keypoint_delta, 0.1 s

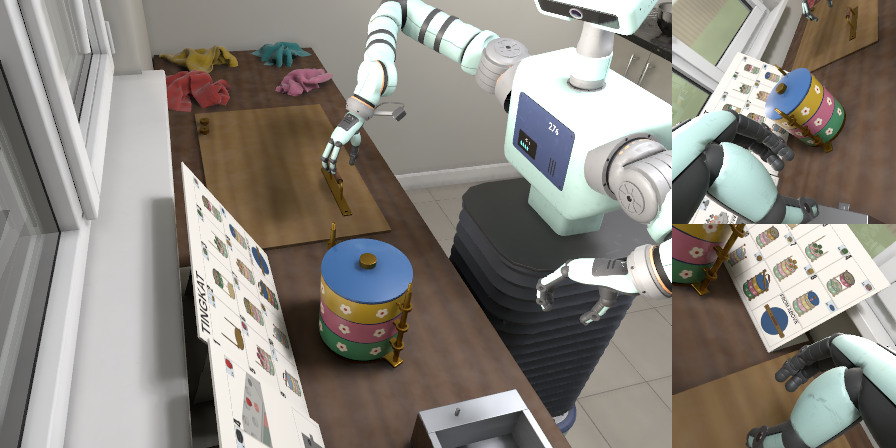R 48 630 1002, 0 100 -1, -75 -1 -66, 46, tips 13 10 104, 18 68 105, 3 69 106. L 346 522 490, -7 100 5, 86 9 -50, 38, tips 13 -14 104, 18 -65 105, 4 -65 105. Base. Camera 796, 3 62 78, 100 -5 0

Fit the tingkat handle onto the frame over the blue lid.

R497517541511500495491501507t500499500i500500500m500500500 L500500500504500498496500502t500500500i500500500m500500500 B500500500
